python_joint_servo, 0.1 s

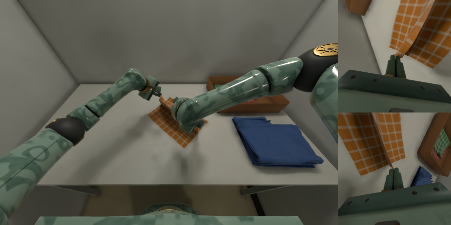R joints 107 18 -118 116 98 -107 89, 461 -123 131, 44 -33 -84, 61 -58 55, 2. L joints 65 18 -53 72 75 -73 -72, 665 60 129, 47 -44 -77, -57 52 -64, 3. Torso joints 320. Base. Head 0 49. Camera 151 0 553, 66 0 -75, 0 -100 0
right.servo_j([1.871, 0.309, -2.064, 2.026, 1.709, -1.866, 1.561])
right.gripper.move(0.002)
left.servo_j([1.140, 0.317, -0.931, 1.261, 1.305, -1.268, -1.263])
left.gripper.move(0.003)
torso.move(0.320)
base.move(0.000, 0.000, 0.000)
head.move(-0.001, 0.850)

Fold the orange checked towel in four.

right.servo_j([1.835, 0.247, -2.089, 2.015, 1.693, -1.869, 1.628])
right.gripper.move(0.001)
left.servo_j([1.101, 0.355, -0.939, 1.301, 1.301, -1.271, -1.257])
left.gripper.move(0.006)
